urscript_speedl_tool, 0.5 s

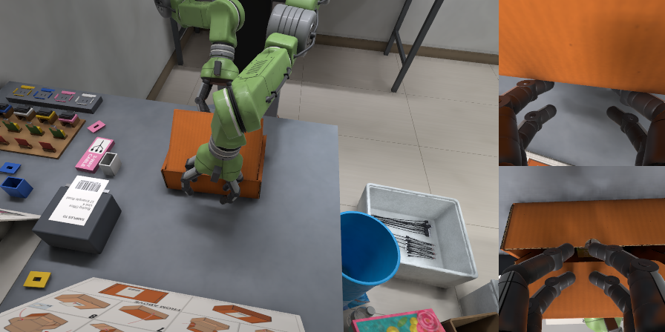R -67 531 565, -8 70 -71, 99 -1 -12, 14, tips 19 -15 146, 18 15 147, -18 16 147, -18 -16 147. L -73 574 381, -26 97 3, 96 26 -13, 60, tips 18 38 147, 18 -38 146, -18 -38 147, -18 38 146. Base. Camera 634, 3 79 62, 100 -3 0

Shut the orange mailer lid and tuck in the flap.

speedl(in_tool([0.002, 0.001, -0.002, 0.00, 0.00, 0.00]), a=5) # right
rq_move(226) # right
set_thumb([0.000, 0.000, 0.000]) # right
set_index([0.000, 0.000, 0.000]) # right
set_middle([0.000, 0.000, 0.000]) # right
set_ring([0.000, 0.002, 0.001]) # right
speedl(in_tool([-0.009, -0.004, -0.022, 0.00, 0.00, 0.00]), a=5) # left
rq_move(131) # left
set_thumb([0.000, 0.001, 0.000]) # left
set_index([0.000, -0.001, 0.002]) # left
set_middle([0.000, 0.000, 0.000]) # left
set_ring([0.000, 0.000, 0.000]) # left
set_base([0.000, 0.000, 0.000])
